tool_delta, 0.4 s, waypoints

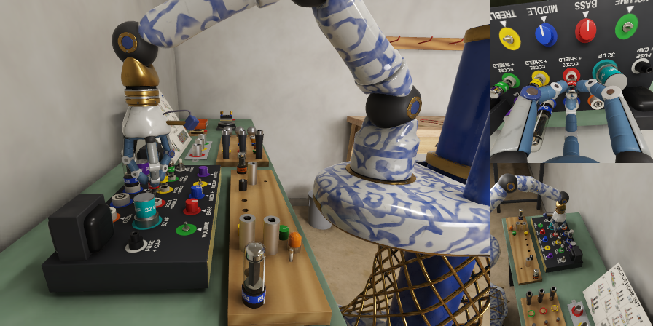R -189 196 480, 1 100 1, -54 1 -84, 18, tips 0 -16 147, 15 9 146, -15 8 147. Base. Camera 318, 0 32 95, 100 -1 0

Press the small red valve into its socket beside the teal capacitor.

R500499507500500500485t500503498i497498499m503497499 B500500500
